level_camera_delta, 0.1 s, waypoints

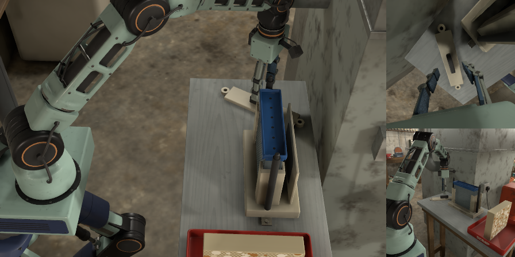R 186 949 1006, 0 100 0, -53 1 -85, 70. Base. Camera 1032, 0 74 67, 100 0 0

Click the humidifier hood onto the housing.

R500501500500500500500 B499500500
